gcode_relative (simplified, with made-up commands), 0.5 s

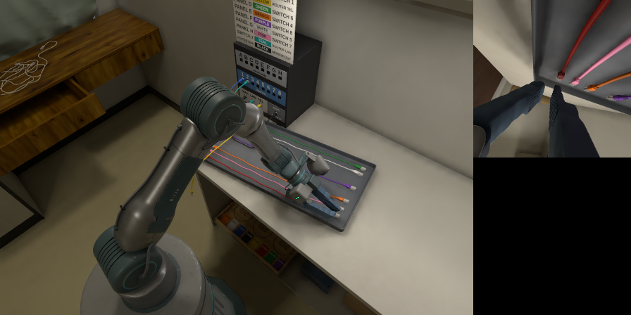R 571 -248 806, 17 -83 -54, 97 23 -5, 15. Base. Camera 61 -424 1681, 40 50 -77, 70 -71 -9

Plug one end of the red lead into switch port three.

G91 G1 X12.8 Y-0.9 Z4.6 A1.7 B-6.6 C0.3 S15.4
